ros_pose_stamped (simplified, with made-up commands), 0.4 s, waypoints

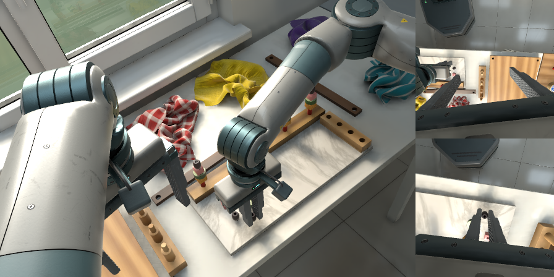R 502 140 44, 0 0 -100, 18 98 0, 17. L 507 349 301, 0 0 -100, 0 100 0, 128. Camera 219 409 780, 54 -38 -76, -70 -69 -15
right_pose: {position: {x: 0.5021, y: 0.1404, z: 0.0444}, orientation: {x: -0.092, y: -0.996, z: 0.001, w: 0.000}}
right_gripper: {position: 0.0165}
left_pose: {position: {x: 0.5072, y: 0.3490, z: 0.3012}, orientation: {x: 0.001, y: -1.000, z: 0.001, w: 0.000}}
left_gripper: {position: 0.1280}

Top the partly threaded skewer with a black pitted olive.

right_pose: {position: {x: 0.5717, y: 0.0441, z: 0.1494}, orientation: {x: -0.093, y: -0.996, z: 0.002, w: 0.000}}
right_gripper: {position: 0.0141}
left_pose: {position: {x: 0.5071, y: 0.3486, z: 0.3013}, orientation: {x: 0.001, y: -1.000, z: 0.001, w: 0.000}}
